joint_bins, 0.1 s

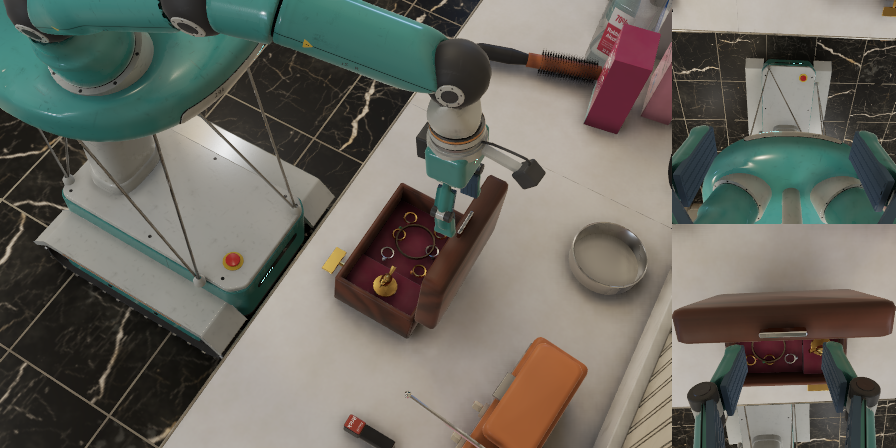R joints -10 55 49 -23 70 16, 675 -146 232, 19 0 -98, -1 -100 0, 58. L joints -35 25 79 -16 88 37, 438 35 401, 0 0 -100, 0 -100 0, 96. Torso joints 507. Camera 795 -694 1091, -24 44 -86, 86 52 3

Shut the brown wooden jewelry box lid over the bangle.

129 130 127 127 126 128 154 128 128 128 128 128 128 255 128
